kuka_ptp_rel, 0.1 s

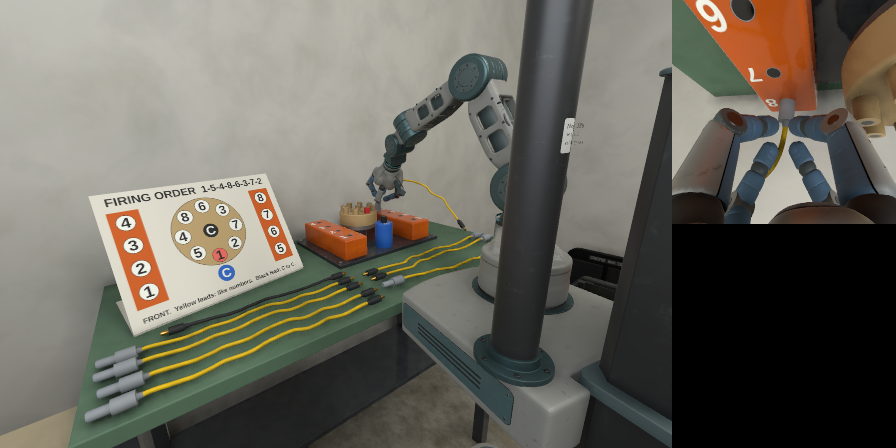R joints 51 -66 22 104 17 13 -39, 713 -81 139, 67 -11 -74, 56 72 40, 23, tips 0 -21 158, 20 0 158, 0 21 157, -23 0 157. Torso joints 577. Base. Camera -284 476 355, 90 -33 -27, -36 -93 -5

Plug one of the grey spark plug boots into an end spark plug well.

PTP_REL {A1 0.55, A2 -0.99, A3 -3.05, A4 1.62, A5 0.41, A6 2.23, A7 -1.06}
GRIP(22.5)
SET_ring({ring_x 1.4, ring_y 0.0, ring_z 0.9})
